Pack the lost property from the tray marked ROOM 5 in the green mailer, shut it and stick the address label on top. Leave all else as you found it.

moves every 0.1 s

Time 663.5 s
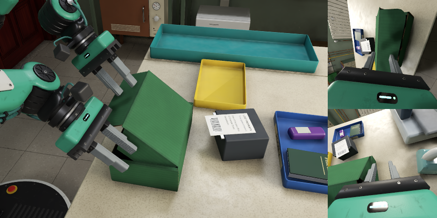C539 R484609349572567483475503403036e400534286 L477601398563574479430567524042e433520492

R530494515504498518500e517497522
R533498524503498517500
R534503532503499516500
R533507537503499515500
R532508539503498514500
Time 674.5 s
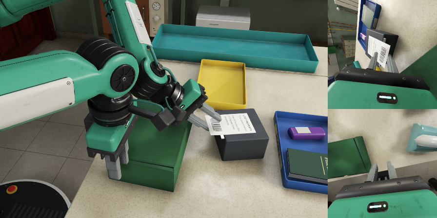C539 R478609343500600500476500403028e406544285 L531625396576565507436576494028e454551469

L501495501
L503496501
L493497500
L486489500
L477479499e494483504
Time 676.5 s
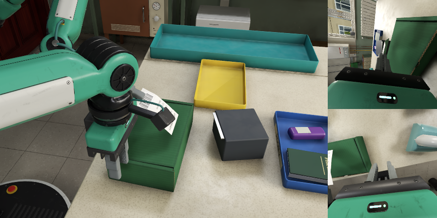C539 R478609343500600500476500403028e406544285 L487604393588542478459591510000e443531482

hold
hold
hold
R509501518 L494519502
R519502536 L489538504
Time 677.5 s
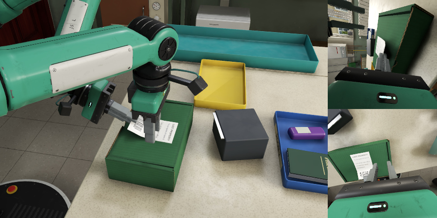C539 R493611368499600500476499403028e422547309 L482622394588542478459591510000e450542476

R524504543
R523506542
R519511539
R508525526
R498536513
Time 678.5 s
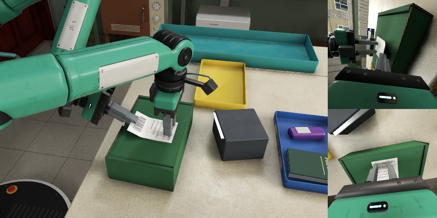C539 R502626389500600500476500403027e432558329 L482623395588542478460591510000e451543476

hold
hold
L499499500500500501516
hold
hold
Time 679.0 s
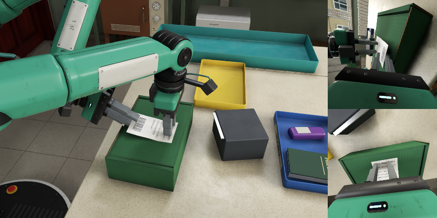C539 R502626389500600500476501403028e432558329 L482623395588542478459591510016e450543476

R499506499
L497500500
L489498503
R499505499 L481495507
R499499499 L485490517501500503500e493488518
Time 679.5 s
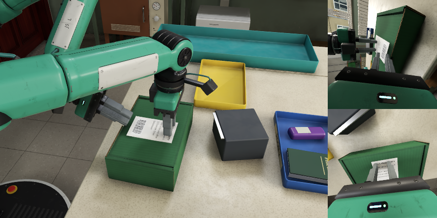C539 R502626389500600500476501403028e432558329 L478623396588542478459591510016e450542477

R496493500 L496486527502500507500e486481536
R481492504e496488494 L507483535503500510500e483488557
R467495508 L514481539503500511500e481497567
R473505506 L519481539503500512500e478499563
R489512502 L523481537503500511500e478506557
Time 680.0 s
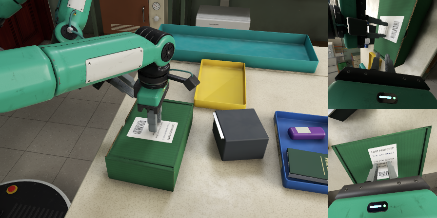C539 R493626392500600500476500403028e430553325 L483613416578560480442580515016e440537504

R499511498 L527483534503500510500e479507547
R500506498 L529485534503500510500e481506536
L530484533503500510500e485511531
L529484533503500510500e487511526
R500506498 L529485533503500510500
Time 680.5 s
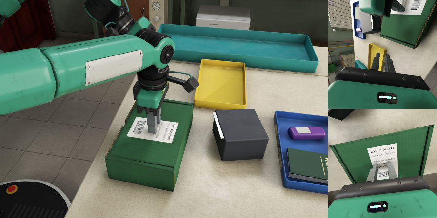C539 R493627392500600500476501403028e430554325 L496606432566573483429568518016e430541525

R500505498 L527485530503500509500
R500499498 L517490518
R497493499 L505496506
R482492503 L499498500
R467496506
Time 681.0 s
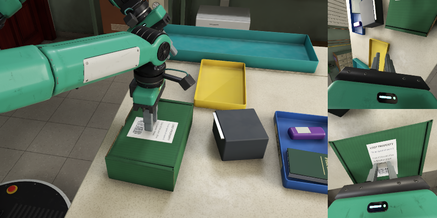C539 R488625393500600500476500403028e429552324 L504602441560579485424562519016e427542529

R473505505
R489512502 L498499499500500500500
R499510500
R500506499
hold
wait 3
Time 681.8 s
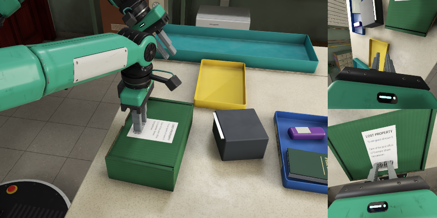C539 R483627394500600500476500403027e429551322 L503602441560579485424562519016e427542529

L501500498
hold
hold
hold
R498486496499500500540 L500499499500500500540
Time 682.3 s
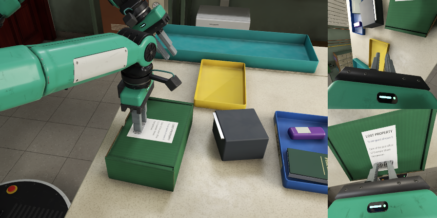C539 R483627394500600500476500403027e429551322 L504602440560579485424562519016e428542528

R495467492499500500540 L500499499500500500540
R486460481500500500539 L498499499500500500540
R476466470 L496498499500500500524
R472473463
R471476462
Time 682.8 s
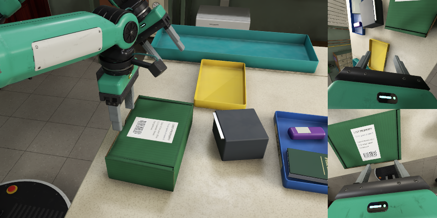C539 R475611383501600500476500403070e420542309 L504602440560579485424562519070e428542528

R471477462
R471477462e472487464
R471477462e471489466
R473478464e472492469
R483486477 L499499499
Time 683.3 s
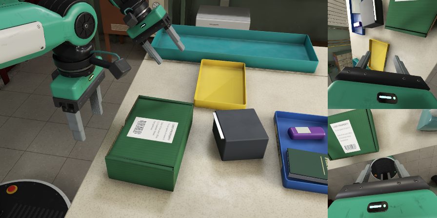C539 R460599362501600500476500403070e405535290 L504602440559579485423561519070e428542528

R493495492
R499499500500500501500
hold
hold
hold
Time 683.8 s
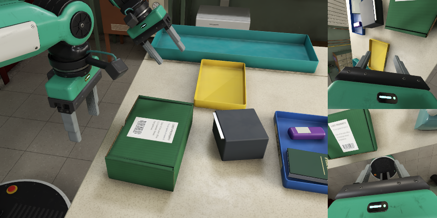C539 R459598361500600500476500403070e403535288 L504602440559579485423561519070e428542528

R498499498 L498498499
R498499498 L497498500
R498499498
hold
hold
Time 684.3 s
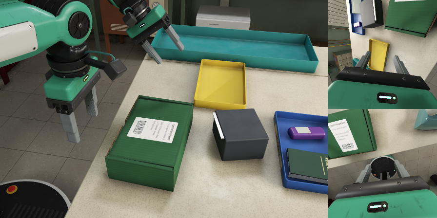C539 R459598361500600500476500403070e403535288 L503602440559579485423561519070e428542529

hold
hold
hold
hold
hold
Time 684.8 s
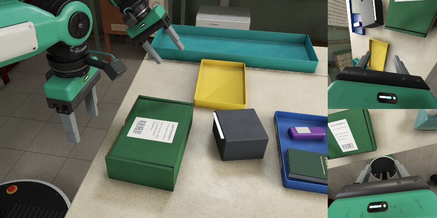C539 R459598361500600500476500403070e403535288 L504602440559579485423561519070e428542529

done
